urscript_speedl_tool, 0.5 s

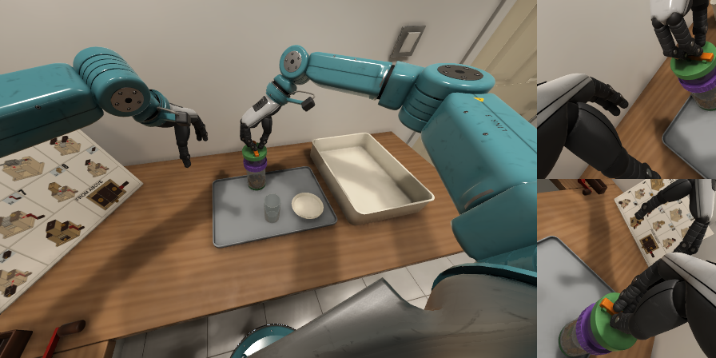R -33 327 436, -1 100 0, -97 -1 -26, 3, tips 15 37 124, 21 54 125, 4 55 125. L -189 293 379, 2 100 0, -11 0 -99, 91, tips 15 6 124, 21 -100 125, 4 -99 125. Base. Head -24 47. Camera 1334, 0 73 68, 100 0 0

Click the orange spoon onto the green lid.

speedl(in_tool([0.001, 0.000, 0.020, 0.00, 0.00, 0.00]), a=5) # right
rq_move(235) # right
set_thumb([0.000, 0.000, 0.000]) # right
set_index([0.002, 0.005, 0.000]) # right
set_middle([-0.002, 0.005, 0.001]) # right
speedl(in_tool([0.000, 0.000, 0.000, 0.00, 0.00, 0.00]), a=5) # left
rq_move(15) # left
set_thumb([0.000, 0.000, 0.000]) # left
set_index([0.000, 0.000, 0.000]) # left
set_middle([0.000, 0.000, 0.000]) # left
set_base([0.000, 0.000, 0.000])
set_head([0.00, 0.00])
